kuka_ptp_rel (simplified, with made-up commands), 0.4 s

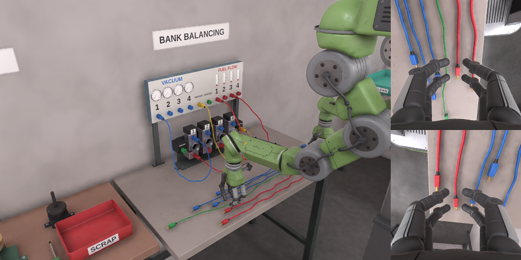R joints 27 -29 67 47 32 -103 -4, 393 -354 826, 0 0 -100, 99 17 0, 23, tips 19 -19 147, 18 20 146, -18 19 147, -18 -20 147. L joints 7 -38 68 56 32 -103 19, 393 235 829, 0 0 -100, -99 12 0, 24, tips 19 20 146, 18 -20 146, -18 -20 147, -18 20 146. Torso joints 813. Base. Camera -291 893 1590, 73 -52 -43, -59 -81 -3

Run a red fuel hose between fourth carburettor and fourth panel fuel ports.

R: PTP_REL {A1 -0.23, A2 3.48, A3 -5.01, A4 -2.48, A5 -2.70, A6 5.01, A7 -2.46}
R: GRIP(13.1)
R: SET_thumb({thumb_x 0.0, thumb_y 5.4, thumb_z -0.2})
R: SET_index({index_x 0.0, index_y -5.7, index_z 0.1})
R: SET_middle({middle_x 0.0, middle_y -6.0, middle_z 0.0})
R: SET_ring({ring_x 0.0, ring_y 5.7, ring_z -0.5})
L: PTP_REL {A1 0.01, A2 2.66, A3 -4.43, A4 -2.27, A5 -2.37, A6 5.34, A7 -1.56}
L: GRIP(14.8)
L: SET_thumb({thumb_x 0.0, thumb_y -5.0, thumb_z 0.0})
L: SET_index({index_x 0.0, index_y 3.9, index_z 1.0})
L: SET_middle({middle_x 0.0, middle_y 4.9, middle_z -0.1})
L: SET_ring({ring_x 0.0, ring_y -4.8, ring_z 0.0})
